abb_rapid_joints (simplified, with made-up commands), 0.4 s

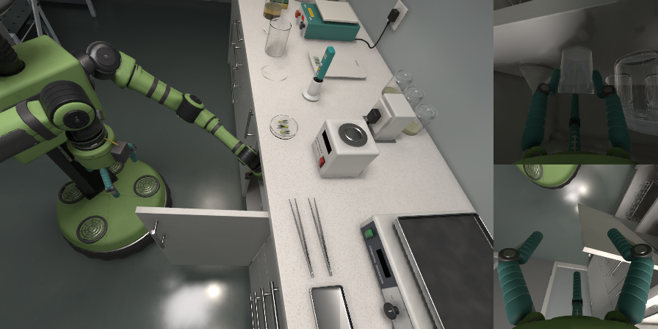R joints 120 14 -89 89 -61 98 -103, 413 3 960, 0 0 -100, 0 100 0, 102. L joints 45 35 -42 41 20 -36 77, 673 498 570, 62 37 -69, -74 57 -36, 54. Torso joints 527. Camera 798 -64 1514, -26 48 -84, 76 63 12
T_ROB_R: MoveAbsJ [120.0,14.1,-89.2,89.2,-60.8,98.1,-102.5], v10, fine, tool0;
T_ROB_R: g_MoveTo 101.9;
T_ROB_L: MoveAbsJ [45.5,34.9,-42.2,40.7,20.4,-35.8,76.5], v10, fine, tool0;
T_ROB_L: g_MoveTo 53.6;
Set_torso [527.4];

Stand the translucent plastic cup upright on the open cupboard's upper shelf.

T_ROB_R: MoveAbsJ [119.9,14.0,-89.2,89.0,-60.8,98.2,-102.6], v10, fine, tool0;
T_ROB_L: MoveAbsJ [46.3,33.7,-42.3,37.5,20.5,-33.9,75.8], v40, fine, tool0;
T_ROB_L: g_MoveTo 52.0;
